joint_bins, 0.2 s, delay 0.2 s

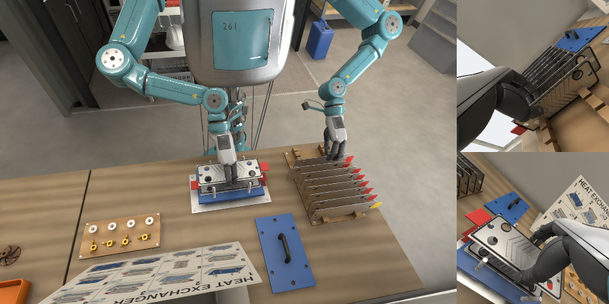R joints 60 31 -86 101 24 -70 80, 485 -100 120, 1 3 -100, 100 1 1, 71, tips 15 4 125, 23 90 125, 6 90 125. L joints 39 58 -79 112 -7 -53 89, 448 265 84, 25 0 -97, -97 -1 -25, 13, tips 15 -33 124, 24 -61 125, 6 -61 125. Torso joints 458. Base. Camera 885 -176 733, -61 11 -79, 16 99 2

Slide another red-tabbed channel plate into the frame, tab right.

124 124 123 118 122 137 132 149 128 128 128 128 128 128 128 128 128 136 126 126 125 150 126 115 16 128 126 128 128 125 128 128 128 128 128 128 128 128
